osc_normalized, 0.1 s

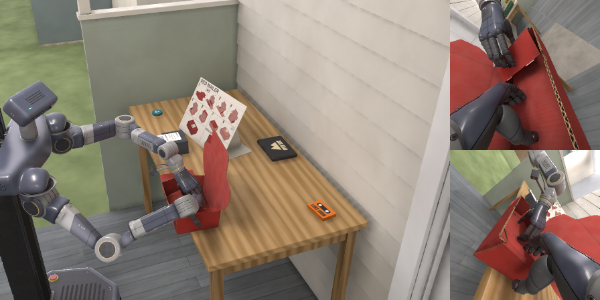R 631 -146 845, 34 21 -92, -10 98 19, 66, tips 15 6 124, 21 87 125, 4 87 125, -12 88 121, -27 90 109. L 614 17 798, 19 8 -98, -46 89 -2, 72, tips 14 -3 124, 21 -90 125, 4 -89 125, -13 -90 122, -28 -91 108. Base. Camera 547 -1663 2085, 11 84 -52, 99 -13 0

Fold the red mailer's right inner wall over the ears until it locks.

[-0.022, -0.003, -0.016, -0.049, -0.020, -0.019, -0.23, 0.000, 0.000, 0.000, 0.001, 0.007, -0.001, 0.000, 0.000, 0.000, 0.000, 0.000, 0.000, 0.000, 0.000, 0.000, 0.000, 0.000, 0.000, 0.000, 0.000, 0.000, -0.18, 0.000, 0.000, 0.000, 0.000, 0.000, 0.000, 0.000, 0.000, 0.000, 0.000, 0.000, 0.000, 0.000, 0.000, 0.000, 0.000, 0.000, 0.000]
